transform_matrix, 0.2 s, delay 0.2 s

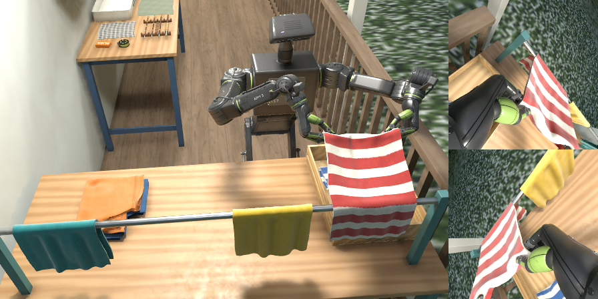R 581 57 1251, 32 89 -33, 61 -45 -65, 0, tips 15 40 125, 22 51 126, 2 46 125, -12 46 121, -28 49 109. L 582 259 1247, 31 -89 -33, -61 -45 66, 0, tips 15 -38 125, 22 -48 125, 3 -47 125, -12 -47 122, -28 -49 109. Base. Camera 1601 -330 2119, -75 2 -66, 6 100 -3
right matrix: 0.724 0.613 0.317 0.581 -0.005 -0.455 0.891 0.057 0.690 -0.646 -0.326 1.251; gripper: 0.000; thumb: 0.015 0.040 0.125; index: 0.022 0.051 0.126; middle: 0.002 0.046 0.125; ring: -0.012 0.046 0.121; little: -0.028 0.049 0.109
left matrix: 0.734 -0.606 0.308 0.582 0.003 -0.450 -0.893 0.259 0.680 0.656 -0.329 1.247; gripper: 0.000; thumb: 0.015 -0.038 0.125; index: 0.022 -0.048 0.125; middle: 0.003 -0.047 0.125; ring: -0.012 -0.047 0.122; little: -0.028 -0.049 0.109
base: 0.000 0.000 0.000

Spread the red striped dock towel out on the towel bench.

right matrix: 0.716 0.620 0.320 0.563 -0.007 -0.452 0.892 0.058 0.698 -0.641 -0.319 1.311; thumb: 0.021 0.080 0.102; index: 0.019 0.028 0.114; middle: 0.006 0.037 0.120
left matrix: 0.723 -0.616 0.313 0.565 0.001 -0.451 -0.892 0.260 0.691 0.645 -0.325 1.307; thumb: 0.021 -0.078 0.103; index: 0.018 -0.026 0.114; middle: 0.006 -0.036 0.119; ring: -0.012 -0.048 0.122
